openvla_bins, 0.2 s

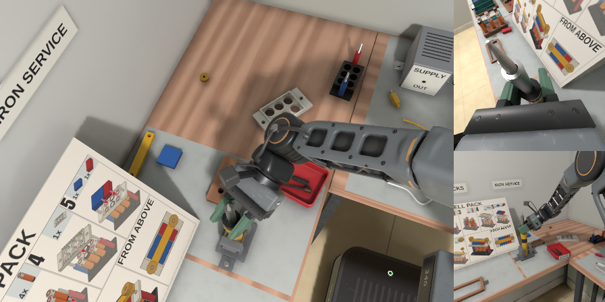R 2 129 661, -57 79 20, -72 -61 34, 34. Camera 828, -8 -41 -91

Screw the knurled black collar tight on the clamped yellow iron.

126 127 129 133 156 189 75
